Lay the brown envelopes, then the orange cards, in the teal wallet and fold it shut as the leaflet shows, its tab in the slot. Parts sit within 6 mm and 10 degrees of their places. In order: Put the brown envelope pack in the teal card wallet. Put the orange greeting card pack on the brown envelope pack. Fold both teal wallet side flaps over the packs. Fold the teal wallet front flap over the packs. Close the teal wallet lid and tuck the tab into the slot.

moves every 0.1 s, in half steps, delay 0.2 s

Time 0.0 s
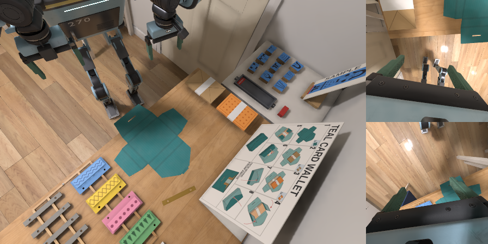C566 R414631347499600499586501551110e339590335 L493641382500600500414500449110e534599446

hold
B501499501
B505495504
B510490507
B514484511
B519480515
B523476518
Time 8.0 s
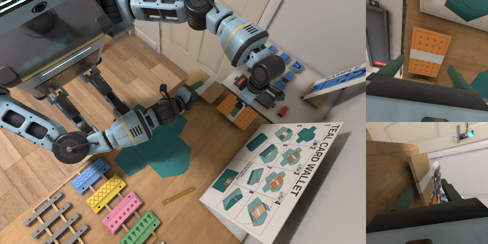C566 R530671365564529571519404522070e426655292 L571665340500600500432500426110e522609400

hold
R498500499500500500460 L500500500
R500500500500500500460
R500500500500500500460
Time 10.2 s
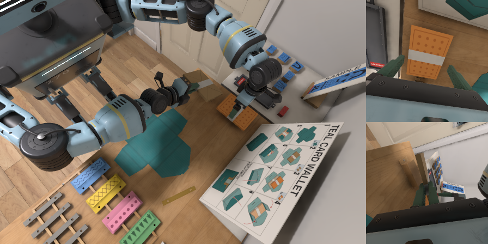C566 R525660359572539558532408522010e427623280 L570667340500600500432500426110e522610401

R488496486498514508500e493504489
R488498486498514508500e496504493
R482496478495520511500
R466492460490534520500
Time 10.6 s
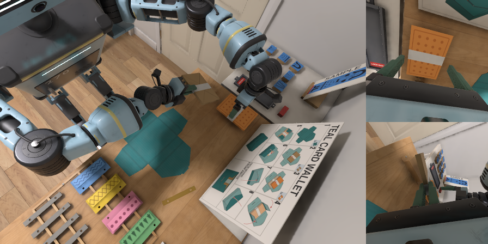C566 R522659356574545549540411521010e425624277 L570667340500600500432500426110e522610401

R454488446488546526500
R448492443491552524500
R445498439491554522500e494464494
R442502436492554519500e496464499
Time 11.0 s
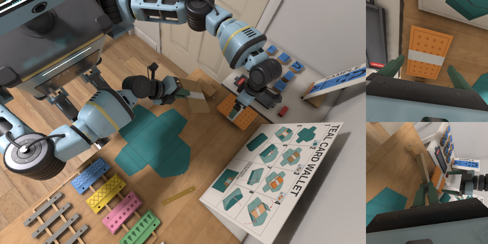C566 R514657347577559525558419513010e423621274 L570667340500600500432500426110e523610401

R440508436493554515500
R436514435495556509500
R435518432497558503500
R432524429498560499500
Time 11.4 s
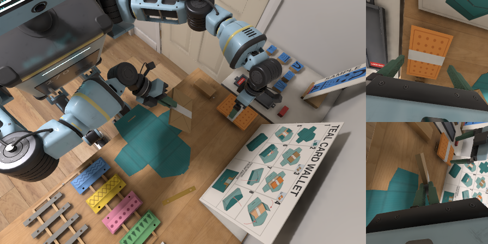C566 R502658333572568491568427491010e421615273 L570667340500600500432500426110e523610401

R430528429498560499500
R429528430499560498500e495506494
R442522445499550498500e500498500
R469512470498526499500e502494501 Le502494501
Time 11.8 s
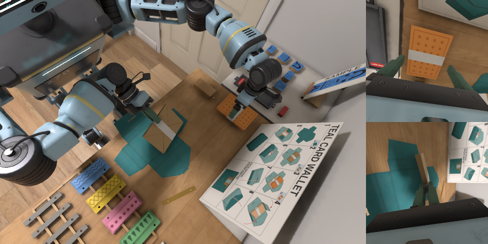C566 R487663318562567460557426463010e419617270 L570667340500600500432500426110e522610401

R490504491
hold
hold
hold
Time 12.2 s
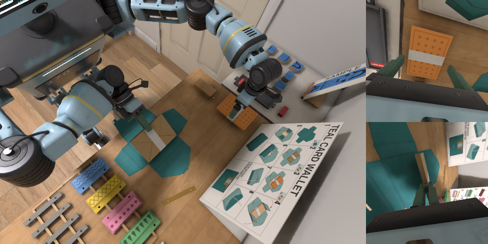C566 R481664312555566450549425455010e419616270 L570667340500600500432500426110e522609400

hold
R500502500
hold
R502502501500502500500
hold
R499500502500500500500
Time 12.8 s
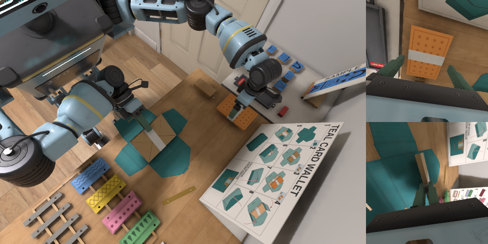C566 R481665312555567450549425455010e419616270 L570667340500600500432500426110e522609400

hold
R503506503e504492507 L500508500
R506514506498502501500e510492514 L501518502
R505516506e510492514 L501524502
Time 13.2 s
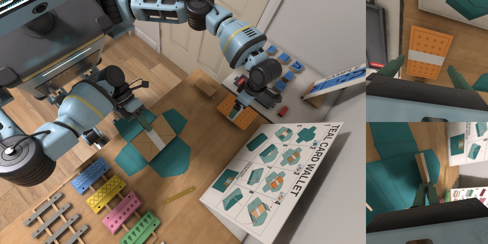C566 R481665312555567450549426455010e419616270 L570667340500600500432500426110e522609400

R501514504499500502515e506492508 L501524502
R498506501e503492505 L500516500
R494508505e503496505 L500516500
R494508506e503500505 L500516500
